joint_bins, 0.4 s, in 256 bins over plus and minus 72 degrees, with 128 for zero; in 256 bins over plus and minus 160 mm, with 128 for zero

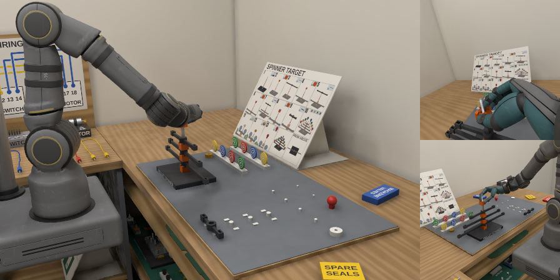R joints 20 -5 4 141 94 58 -68, 412 100 178, 4 85 -53, 99 3 11, 13, tips 13 23 105, 19 44 104, 6 52 105. Torso joints 492. Base. Camera -5 -1045 487, 38 88 -29, 91 -41 -4

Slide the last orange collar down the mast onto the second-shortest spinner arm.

128 130 128 128 130 128 125 0 128 128 128 128 128 128 128 129 129 128 128 128 128
